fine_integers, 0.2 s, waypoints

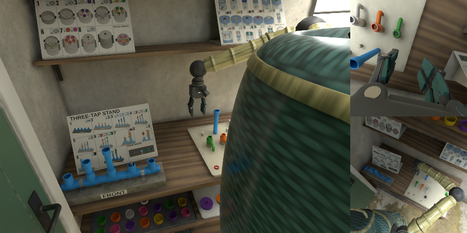R 740 -155 228, 0 1 -100, 18 98 1, 56. Base. Camera -90 328 722, 81 -34 -48, -41 -91 -4
74028,-15510,22803,2913,31238,109,5599,0,0,0

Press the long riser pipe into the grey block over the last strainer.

75172,-20689,22563,2918,31245,17,5599,6,0,-4
